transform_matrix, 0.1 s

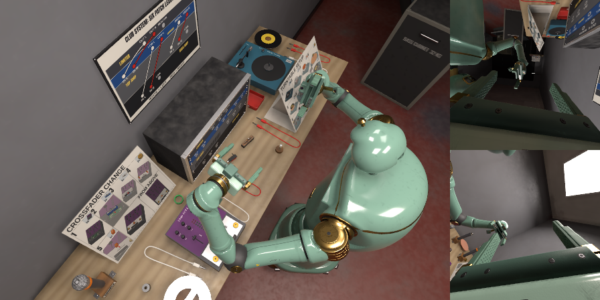R 345 -93 532, -7 88 47, 5 -47 88, 110. L 418 191 477, -10 -96 -27, 98 -14 14, 110. Base. Camera 257 554 1298, 25 -39 -89, -84 -54 0
right matrix: -0.996 0.047 -0.074 0.345 -0.087 -0.466 0.881 -0.093 0.007 0.884 0.468 0.532; gripper: 0.110
left matrix: 0.171 0.981 -0.096 0.418 0.256 -0.139 -0.957 0.191 -0.952 0.139 -0.274 0.477; gripper: 0.110
base: 0.000 0.000 0.000

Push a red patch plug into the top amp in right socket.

right matrix: -0.876 0.473 0.089 0.391 -0.189 -0.509 0.840 -0.052 0.443 0.719 0.536 0.500
left matrix: 0.172 0.980 -0.096 0.418 0.255 -0.139 -0.957 0.191 -0.952 0.140 -0.274 0.477
